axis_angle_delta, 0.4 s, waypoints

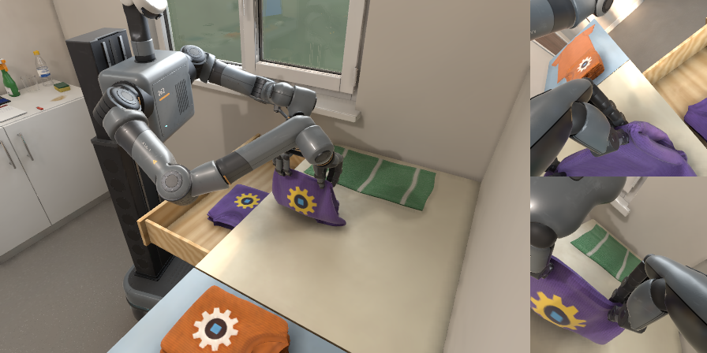R 652 -99 310, 2 9 -100, 27 96 9, 2, tips 16 32 124, 24 49 125, 6 52 126, -13 48 121. L 516 -71 308, 2 9 -100, 27 96 9, 1, tips 15 -33 123, 24 -50 125, 6 -51 125, -13 -48 121. Base. Camera 739 -950 911, -25 78 -57, 96 29 -2

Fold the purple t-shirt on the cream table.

right position: -1.0 -3.5 -3.0; rotation: 1.00 0.06 0.07 0.4; gripper: 0.0; thumb: 0.7 4.1 -2.1; index: -0.2 -2.4 -1.3; middle: 0.0 -1.5 -0.8; ring: 0.0 0.0 0.0
left position: -1.0 -3.5 -3.0; rotation: 0.49 -0.87 -0.06 0.2; gripper: 0.0; thumb: 0.6 -3.9 -2.0; index: -0.2 2.5 -1.3; middle: 0.0 1.2 -0.7; ring: 0.0 -0.1 0.0
base: 0.0 0.0 0.0
